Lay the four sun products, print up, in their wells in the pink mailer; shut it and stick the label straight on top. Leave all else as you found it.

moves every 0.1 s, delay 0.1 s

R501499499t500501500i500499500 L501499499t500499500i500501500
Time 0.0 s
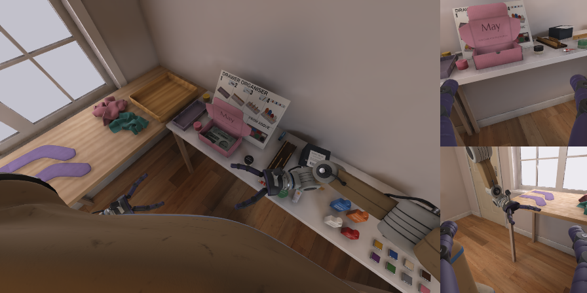C558 R515633296400507495496511599126t500426646i500574647e598589257 L429670302579507562561508421126t500575646i500426647e403602255 E516558

R507497497502500497500t500512500i500488500 L504496503502501503500t500488500i500512500
R518495495506500493500 L509489511504500508500t500488500i500512500
R526493494509500489500t500510499i500490499 L512482516506500511500t500490500i500511500
R531492492510500487500t500507499i500490499 L517475524509500515500t500493500i500511500
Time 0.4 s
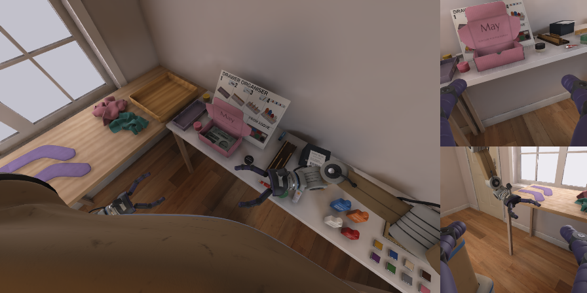C558 R523631294402519496497503600105t500439646i500560647e606587253 L433665308578512562559520422105t500561646i500440647e394596249 E516558

R537491492512499484500t500506500i500489500 L523468534511501521500t500494500i500511500e459468508
R541491492513498482500t500505500i500488500 L529463541513502525500t500495500i500511500
R543490492514497481500t500506500i500488500 L531460543514503527500t500494500i500511500
R543490491513496481500t500507500i500488500 L531460542514505527500t500493500i500511500
